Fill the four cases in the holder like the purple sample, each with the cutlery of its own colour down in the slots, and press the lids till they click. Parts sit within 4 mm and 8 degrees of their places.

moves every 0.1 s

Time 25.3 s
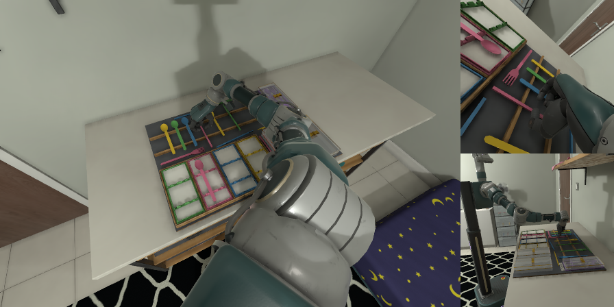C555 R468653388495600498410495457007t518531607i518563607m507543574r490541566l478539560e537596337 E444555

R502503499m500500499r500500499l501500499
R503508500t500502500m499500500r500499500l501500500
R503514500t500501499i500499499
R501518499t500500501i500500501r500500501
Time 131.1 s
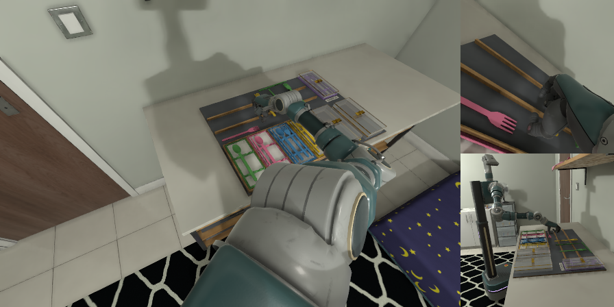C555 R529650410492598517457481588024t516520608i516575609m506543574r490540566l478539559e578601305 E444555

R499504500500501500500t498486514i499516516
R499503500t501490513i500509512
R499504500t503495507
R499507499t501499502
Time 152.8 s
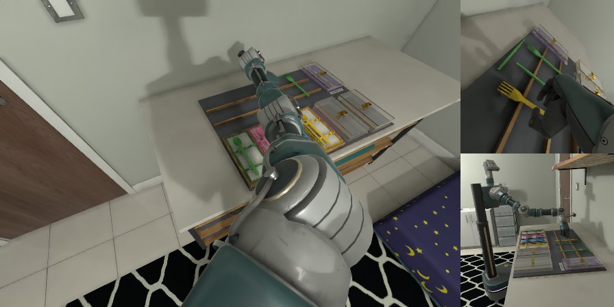C555 R541641436505600502590495544006t517532606i518562608m506543574r490541566l479539559e531592341 E444555

hold
R504503497
R507507495500501500500
R506512495
R502515497
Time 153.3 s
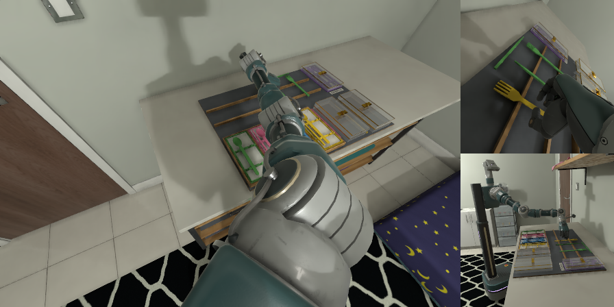C555 R543643436505600501590495543006t517532606i518562608m506543574r490541566l479539559e532592340 E444555

R500513498
R500508498
hold
hold
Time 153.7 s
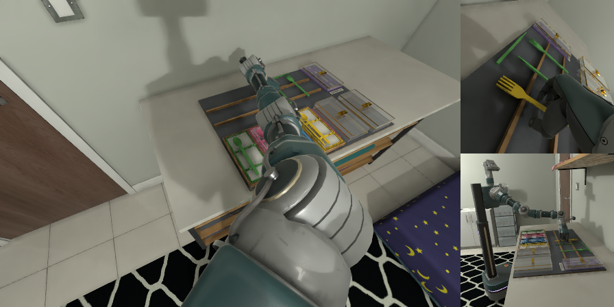C555 R543648436505600501590495543006t517532606i518562608m506543574r490541566l479539559e531593340 E444555

hold
hold
hold
R501499498
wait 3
Rt500504500i500495500
hold
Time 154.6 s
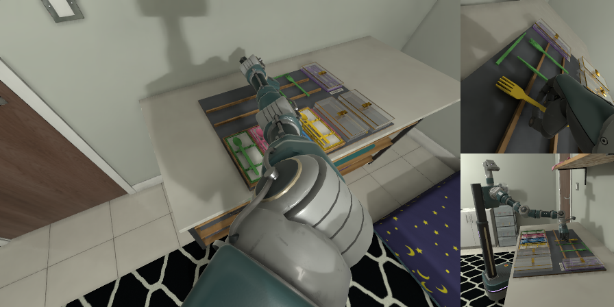C555 R543647436505600501590495543003t517534606i518560608m506543574r490541566l479539559e531593340 E444555

Ri500495500
Rt500502500i500495500
Rt500500501i500497500
Rt500499499i500499498
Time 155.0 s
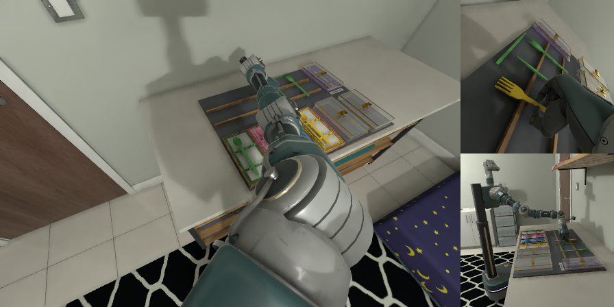C555 R543647436505600501590495543000t517535607i518556608m506543574r490541566l479539559e531593340 E444555

Rt501502498i501498497m500500497r500500497l500500497
hold
Rt500503499i500497500m500500497r500500497
R500498498m500500497r500500497l501501498
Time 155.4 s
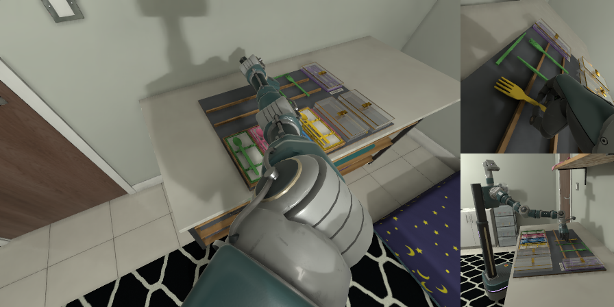C555 R543647436505600501590495543000t518536605i519556607m506543571r490541563l479539557e531593340 E444555

R500494498m500500497l501501498
R501489497t501503499i501496499m500500497r500500497l500501498
R501485497t501504499m500500497r500500497l500500498
R501480498m500500497l500500498
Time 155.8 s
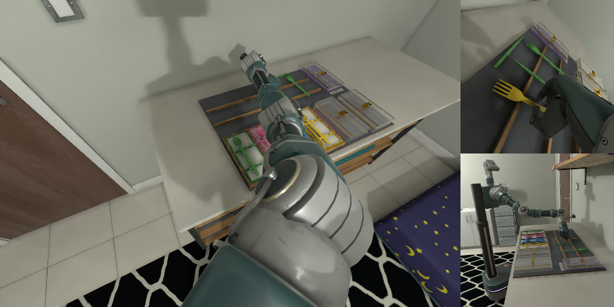C555 R543643436505600502590495543000t518536606i519554607m506543566r491540559l479540554e532592340 E444555

R500482498t500505498m500501498r499501498l500501498
R500489498
Rm500501499r499501499
hold
hold
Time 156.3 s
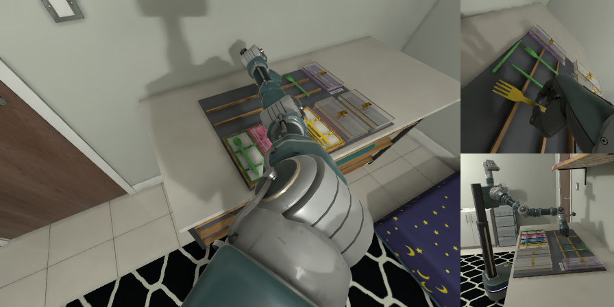C555 R543639436505600501590495543000t517536607i519554608m506545564r490542557l478541552e534592340 E444555

R505497492
R512494486500501500500
R521494478
R527495471500502500500
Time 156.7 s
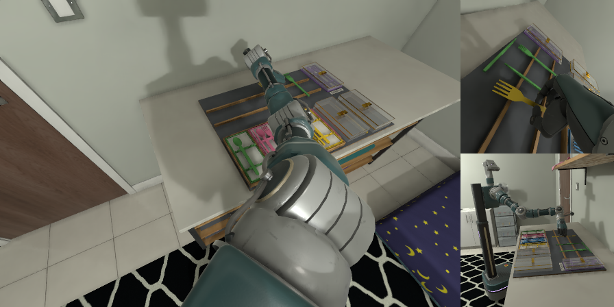C555 R547637431505600502590495542000t517536607i519554608m506545564r490542557l478541552e541594337 E444555

R533497464499502500500
R537497460499503501500
R539499458
R539500457499503500500e536510467
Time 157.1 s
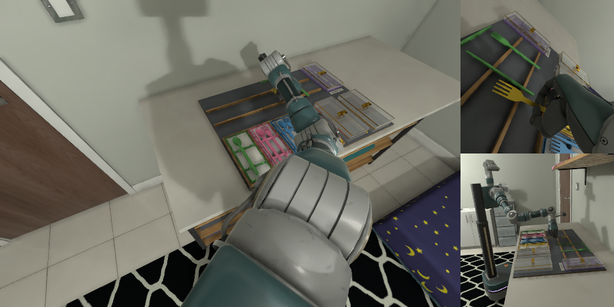C555 R561636417504600501592496540000t517536607i519554608m506545564r490542557l478541552e558601325 E444555

R539501457498503500500e532509466
R539502458498503500500
R539504458
R538505460499502499500
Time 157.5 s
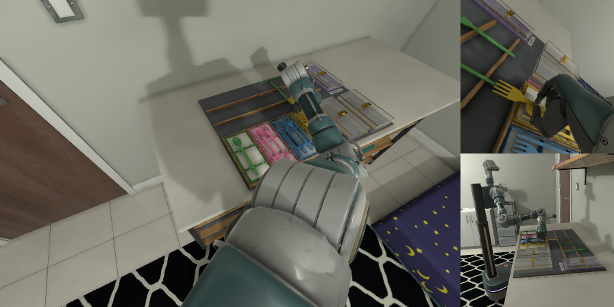C555 R577636400504600499593497537000t517536607i519554608m506545564r490542557l478541552e570606310 E444555

R533507464499503499500
R527508470
R519510478499501500500e509502481
R512511485e507500488
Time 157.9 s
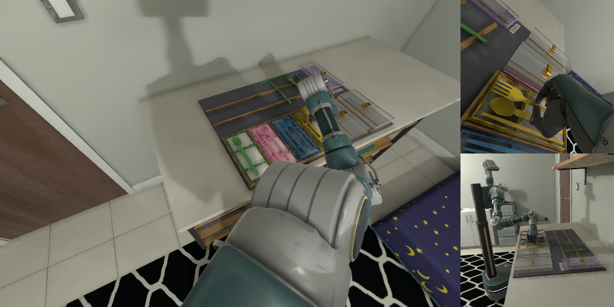C555 R588639388504600498594497535000t517536607i519554608m506545564r490542557l478541552e575609298 E444555

R505508493
Rt501505497r500501500
hold
hold
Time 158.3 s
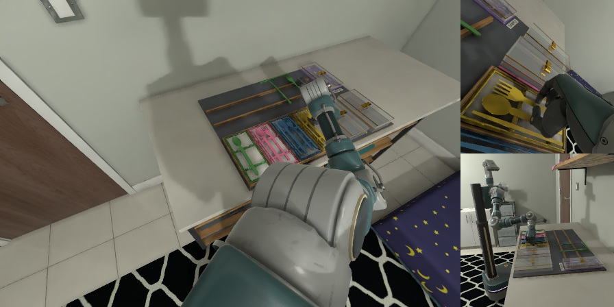C555 R590641386504600498594497535000t518536607i519554608m506545564r490542557l478541552e576609296 E444555

R500500499500501500500
hold
R501501501
R502502504
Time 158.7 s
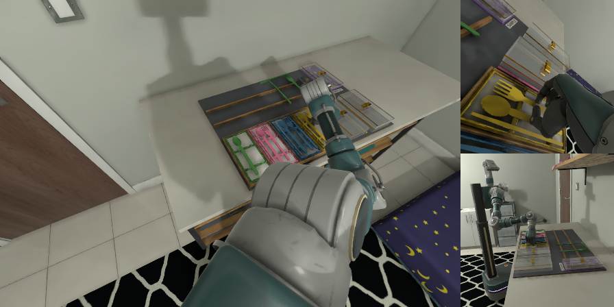C555 R590641387504600498594497534000t518536607i519554608m506545564r490542557l478541552e575609296 E444555

R502503504
R501504502
R500505500
R499506499
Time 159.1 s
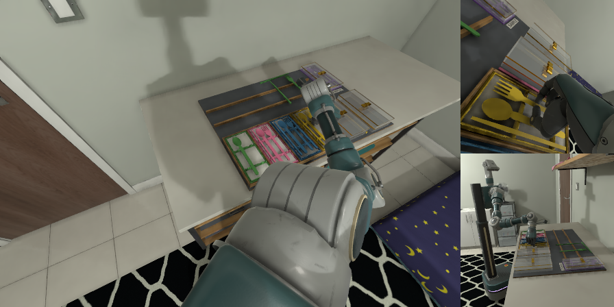C555 R591643388504600498594497534000t518536607i519554608m506545564r490542557l478541552e575609297 E444555

R499505499
hold
hold
hold
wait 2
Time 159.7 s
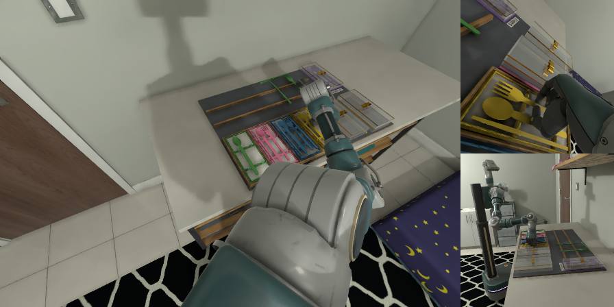C555 R591644388504600498594497534000t518536607i519554608m506545564r490542557l478541552e575610297 E444555

R498501500
R498501501
hold
hold
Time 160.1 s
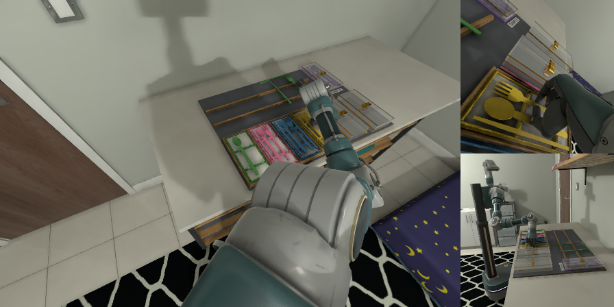C555 R591644388504600498594497534000t518536606i519554608m506545564r490542557l478541552e575610297 E444555

hold
R500501498
R500501497
hold
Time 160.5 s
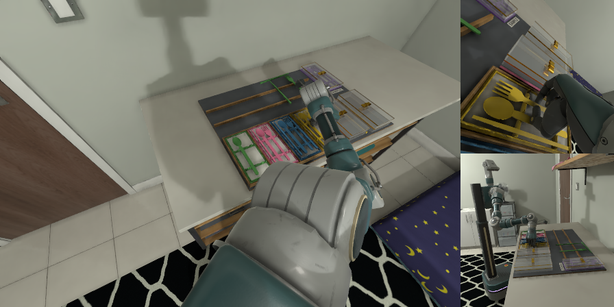C555 R591644387504600498594497534000t518536606i519554608m506545564r490542557l478541552e575610296 E444555

hold
hold
Rt501503499i500499500
Rt500500501i500499500
Rt500499500i500501500
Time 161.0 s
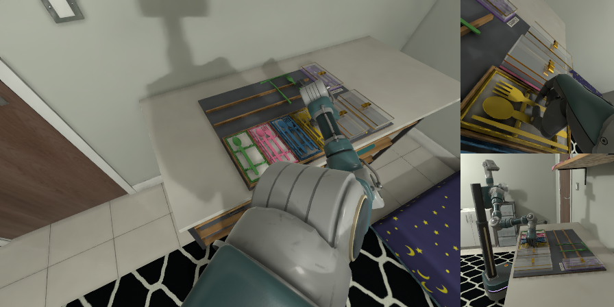C555 R591644387504600498594497534000t518536607i519555608m506545564r490542557l478541552e575610296 E444555

Rt500498500i500502500
Rt500497500i500503500
Rt500496500i500503500
Rt500498500i499505500m500499504r500498503l500499502
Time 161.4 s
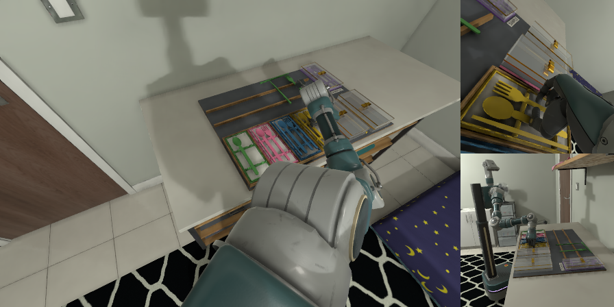C555 R591644387504600498594497534004t518532607i519558608m506545564r490542558l478541552e575610296 E444555

Rm500499505
R500496499i499502500m500499505r500498503
R500489499r500500502l500500502
R499481500t500501500m500500503r500500502l500500502
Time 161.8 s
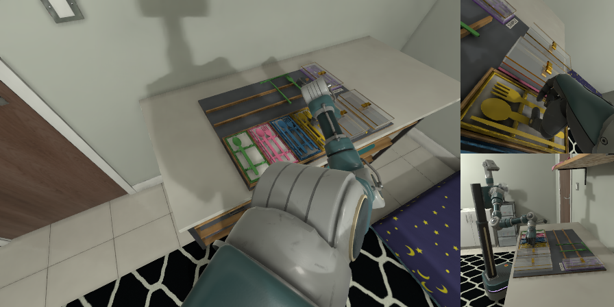C555 R591641387504600498594497534005t518532607i518561608m506543570r490540561l478540555e575610296 E444555

R499474500r500500502l500500503
R500473500m500500502r500500502
R500477499m500500502r500500502
R499485499m500500502r500500502l501500501
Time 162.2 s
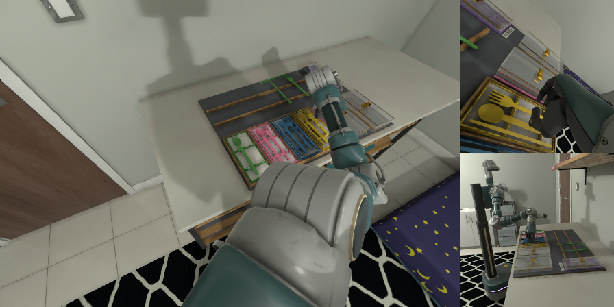C555 R591631387504600498594497534004t518533607i518561608m506543573r490540564l478540557e576607299 E444555

Rr500500502
Rr500500502l501500501
Rl500499501
hold
Rl500499501 B499499500
